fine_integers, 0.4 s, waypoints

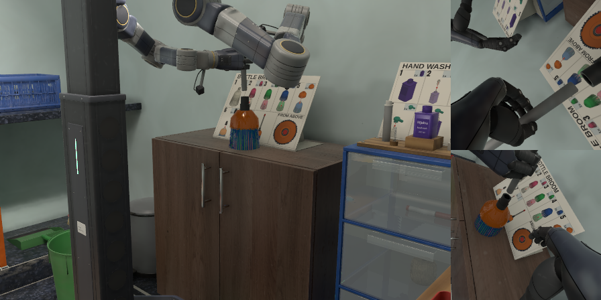R 430 -241 244, 0 0 -100, 70 71 0, 96, tips 15 -22 118, 21 115 118, 4 116 120, -12 116 116, -28 110 98. L 477 -26 310, 95 31 -2, -31 95 -1, 14, tips 16 -30 124, 22 -59 126, 4 -59 125, -12 -59 122, -28 -56 109. Base. Camera -756 -1115 344, 71 68 -21, 69 -72 0
43012,-24079,24446,11895,29057,-14,9600,1458,-2158,11783,2134,11518,11839,419,11601,11960,-1226,11619,11610,-2765,11035,9800,47667,-2650,30993,-2529,15716,2396,1386,1608,-3044,12423,2160,-5938,12565,436,-5922,12520,-1206,-5866,12152,-2784,-5580,10885,0,0,0

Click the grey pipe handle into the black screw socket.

42975,-24039,24472,11892,29058,-20,9600,1463,-2167,11781,2130,11522,11835,424,11605,11954,-1222,11624,11604,-2842,11311,9564,47852,-2808,30477,-2377,15671,2334,0,1608,-5144,11723,2049,-4551,12039,396,-5364,12217,-1254,-5637,12073,-2770,-5510,10883,7,-5,-1
